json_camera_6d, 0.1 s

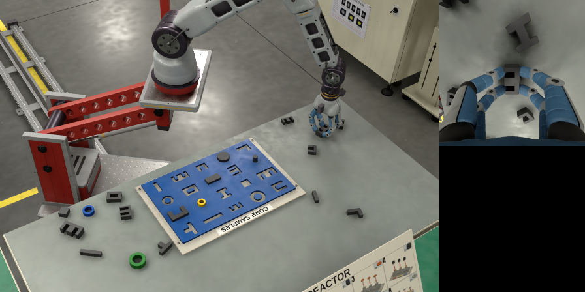R 371 -62 2130, -2 72 69, 72 49 -49, 21, tips 19 -18 146, 18 19 146, -18 18 146, -18 -19 146. Base. Camera 1443, 1 -72 -69
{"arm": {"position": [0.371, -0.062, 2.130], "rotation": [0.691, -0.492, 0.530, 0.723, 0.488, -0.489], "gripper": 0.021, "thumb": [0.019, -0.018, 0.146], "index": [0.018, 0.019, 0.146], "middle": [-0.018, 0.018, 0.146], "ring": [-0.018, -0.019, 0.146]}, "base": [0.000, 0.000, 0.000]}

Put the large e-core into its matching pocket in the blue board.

{"arm": {"position": [0.371, -0.064, 2.128], "rotation": [0.691, -0.492, 0.530, 0.723, 0.488, -0.490], "gripper": 0.006, "thumb": [0.019, -0.004, 0.140], "index": [0.018, -0.003, 0.137], "middle": [-0.018, -0.003, 0.137], "ring": [-0.018, 0.003, 0.137]}, "base": [0.000, 0.000, 0.000]}
